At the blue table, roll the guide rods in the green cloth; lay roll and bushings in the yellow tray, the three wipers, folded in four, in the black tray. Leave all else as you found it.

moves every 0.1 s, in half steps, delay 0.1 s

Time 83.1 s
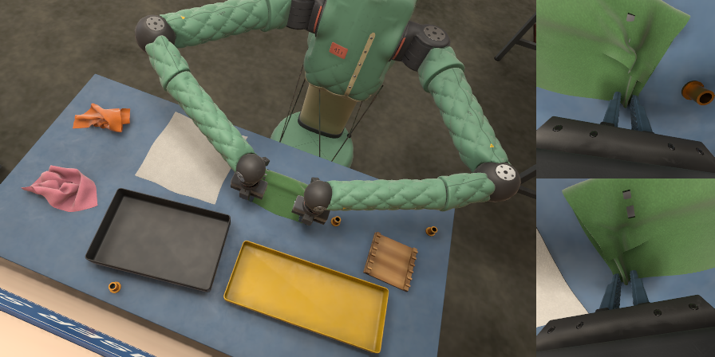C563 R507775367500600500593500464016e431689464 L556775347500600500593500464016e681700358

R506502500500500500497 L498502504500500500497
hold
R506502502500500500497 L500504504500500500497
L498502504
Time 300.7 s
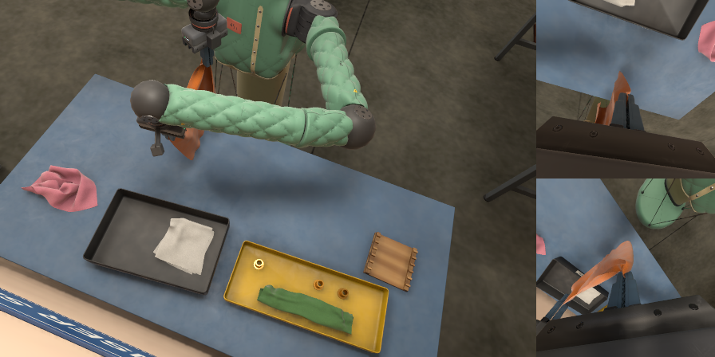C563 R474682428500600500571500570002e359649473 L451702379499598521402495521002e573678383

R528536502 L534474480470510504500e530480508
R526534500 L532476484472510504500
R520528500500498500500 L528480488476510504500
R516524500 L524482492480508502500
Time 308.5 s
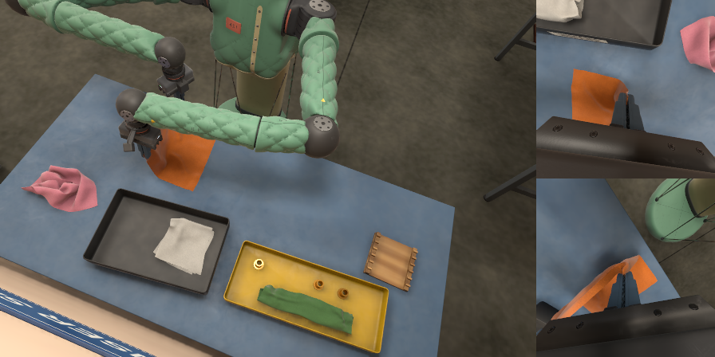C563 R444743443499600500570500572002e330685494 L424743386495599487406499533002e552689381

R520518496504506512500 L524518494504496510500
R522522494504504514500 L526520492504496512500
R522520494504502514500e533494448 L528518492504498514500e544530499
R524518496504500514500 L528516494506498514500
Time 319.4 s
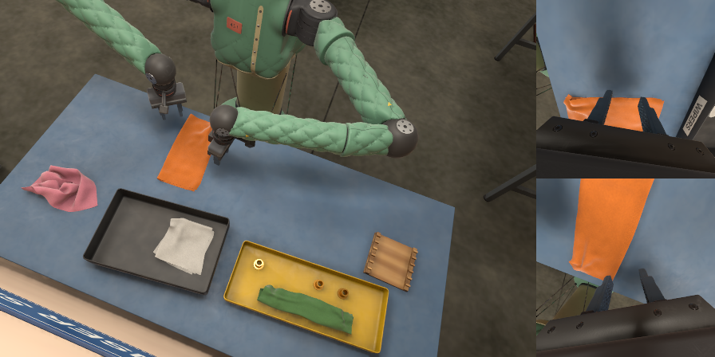C563 R438745428500600500404500473046e345642498 L482753395492600503457499410046e613698389

R492508494498554500500e510490488 L492508516500494498500
R494506494500554500500e510490486 L492506514500494500500
R494508496500554500500 L492512514500494500500
R494508494500554500500e496518488 L490510512
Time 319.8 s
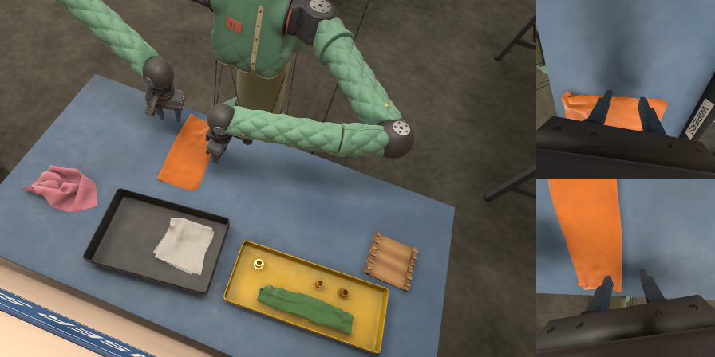C563 R437748427500600500402500518046e347638497 L480756397492600503462500407046e610699388

R494508492500554500500e486534486 L488508512500496498500
R494510494500552498500 L490508512
R494512494500554498500 L490508512500496500500
R498512494500554498500 L490508512500496500500
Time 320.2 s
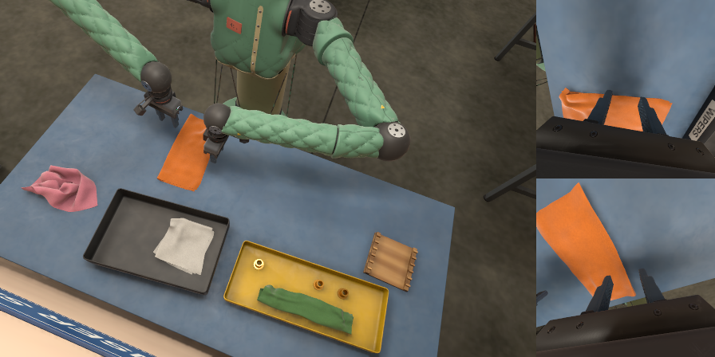C563 R435750425501600500414501551046e345642497 L478758399493600503464500407046e607700387

R500512492500554498500e492528482 L490508512500496500500
R500512492500554498500e486538482 L488510512
R498514492500556498500 L488510510500498500500
R498514492500554498500 L488508510500498498500
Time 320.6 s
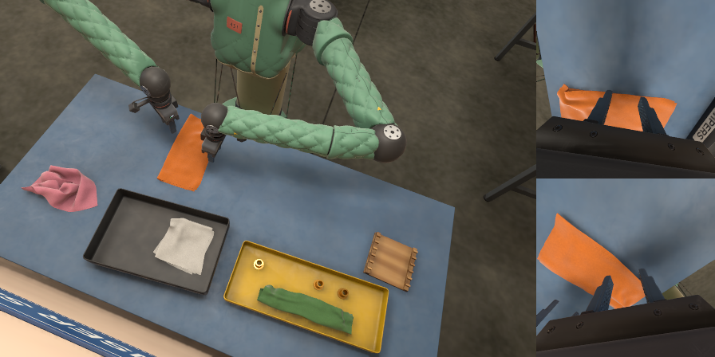C563 R435753423503600500441502581046e344645495 L475761401493600503466500406046e604701386

R502514490500554498500 L490508512
R504516490500554496500e498526480 L490508512500498500500
R504518490500556496500e488542482 L488510510500496500500
R502520488502554496500e494536478 L488510510
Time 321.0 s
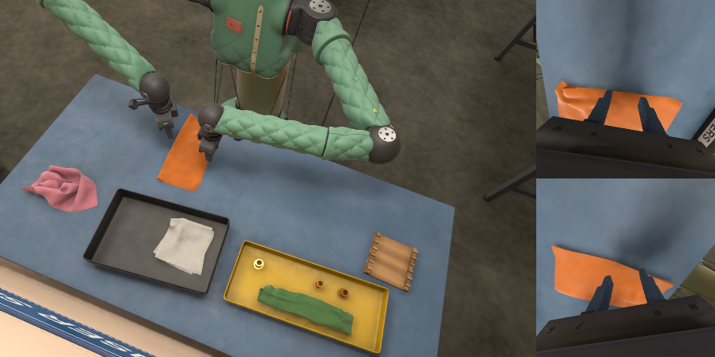C563 R436757420505600499478502598046e345646493 L473763403494600503468501405046e601702385

R504522488502550498500e506518474 L488508510500498500500
R508522488500546498500e512510472 L492506510
R512522490500538498500 L494504510500498500500
R512522490500528498500 L494502508
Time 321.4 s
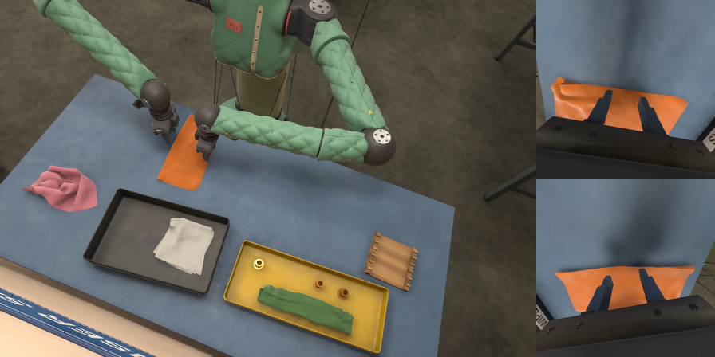C563 R436763417506600498514501599046e345650489 L471765405494600503469501405046e598703384

R510518492500518498500 L496502506
R504510496500510500500
R502502500500504500500 L500498502
hold
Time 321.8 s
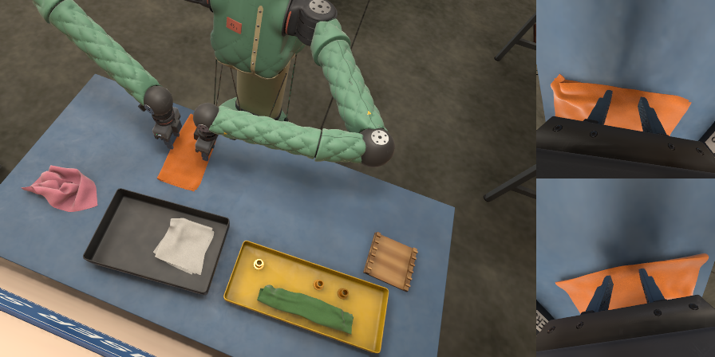C563 R438766416506600498526501597046e347651486 L470766405494600503470501405046e597704384

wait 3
R502498502
L502498500
R502498502
L502498502
hold
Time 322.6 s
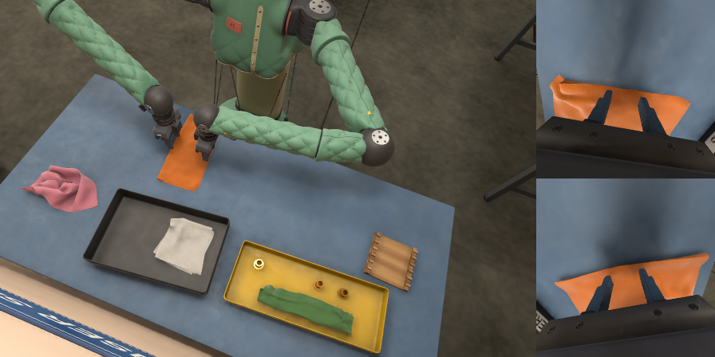C563 R438766416507600498526501597046e347651485 L470766405494600503470501405046e597704384

hold
R502502502 L498502504
R504508502 L496508504
R506518500 L494518504
R506524500500502500500 L492524506498498502500
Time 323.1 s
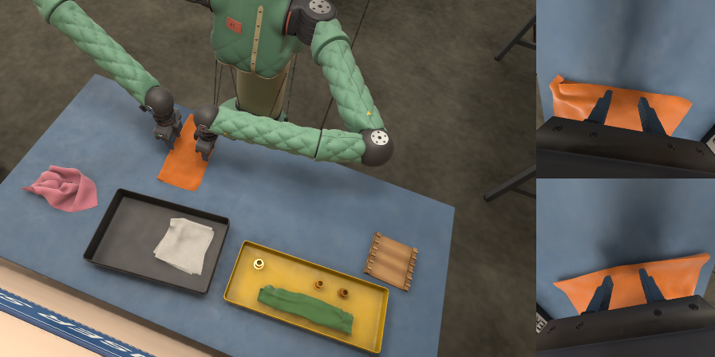C563 R439767416506600498526501597046e347651485 L470767406494600503470501405046e597705384

R506524500 L492522508
R506516502 L494518506
R504510502 L496510504
R502506502 L498504504
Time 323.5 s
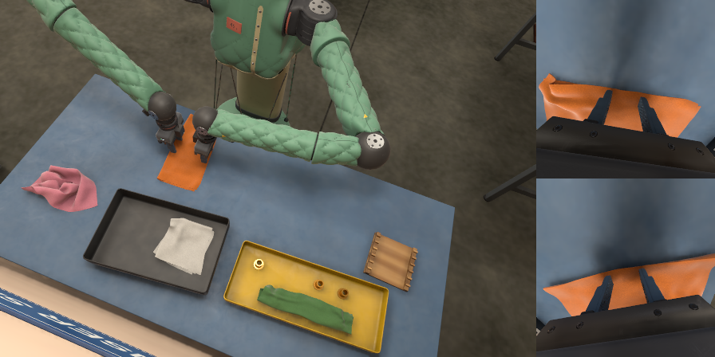C563 R440772415506600498527500596046e348654482 L468772406493600502471500404046e595708383

L500500504
hold
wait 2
R500500502 L500500502
R500502502 L500502502
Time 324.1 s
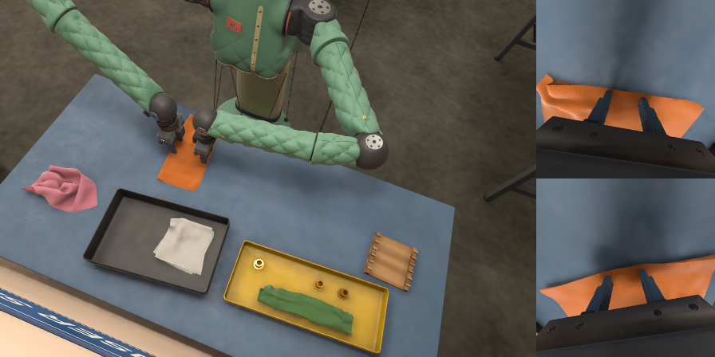C563 R440774415506600498527500596046e349654481 L468773407493600502471500404046e595708383

R502502502 L500504502
R502502502 L500502502
R502504502 L500502502
L500504502
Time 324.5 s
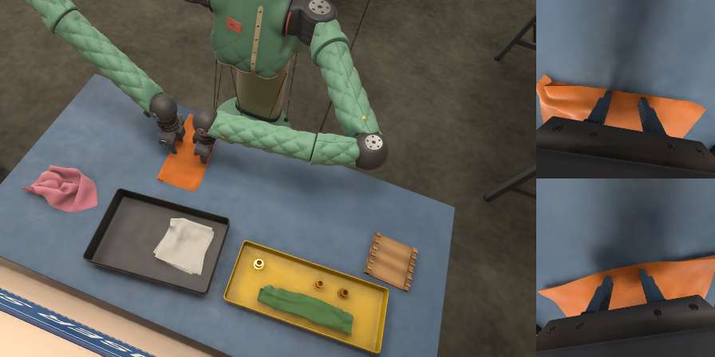C563 R440774416506600498527500596046e349655481 L468774407493600502471500404046e595709383

hold
hold
R500504502500500500497 L500504502500500500497
L500502502
R500502502
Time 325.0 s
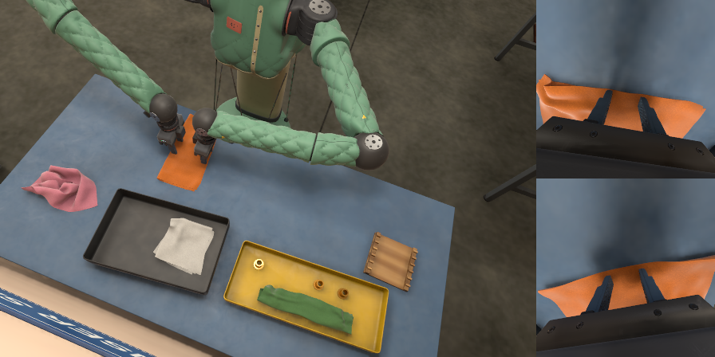C563 R440774416506600498527500596046e349655480 L468774407493600502471500404046e594709383

R500502500498500500497 L500502502500500500497
hold
R500502502500500500497 L500502502500500500497
hold
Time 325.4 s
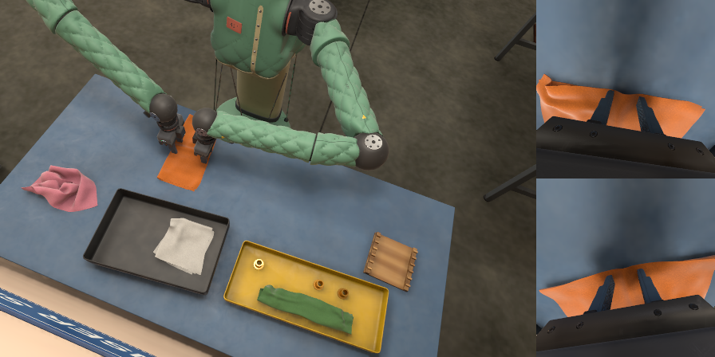C563 R440774415506600498527501596041e349655480 L468774407493600502471500404041e594709383

R502502502498500500497 L500502502500500500497
hold
R500502502500500500497 L500502502500500500497
hold
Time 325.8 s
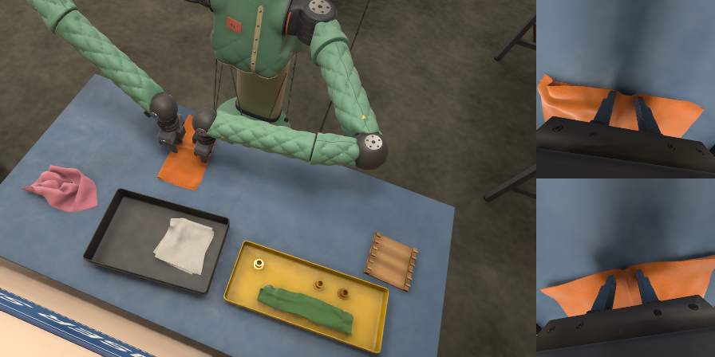C563 R440774415506600497527501596035e349655480 L468774407493600502471500404035e594709383

R500502502500500500497 L500504502500500500497
hold
R500502502498500500497 L502502502500500500497
hold
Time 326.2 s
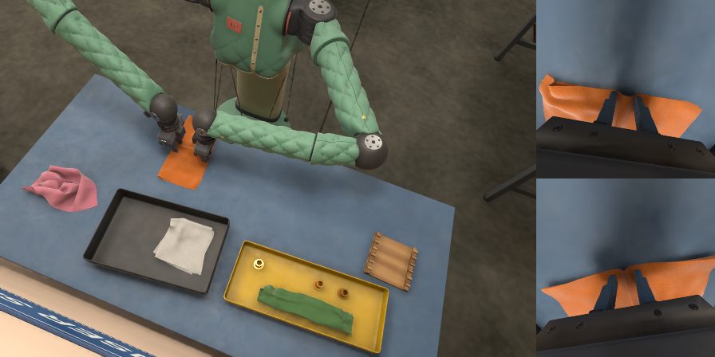C563 R440774416506600498527500596030e349655480 L467774406493600502471500404030e594709383

R500504502500500500497 L500502502500500500497
hold
R500502500500500500497 L500504502500500500497
hold
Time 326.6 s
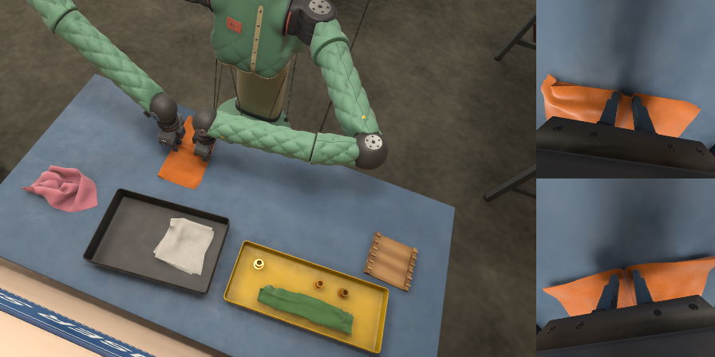C563 R440774416506600498527500596025e349655480 L468774406493600502471500404025e594709383

R500502502500500500497 L500502504500500500497
hold
R500502502498500500497 L502502502500500500497
hold
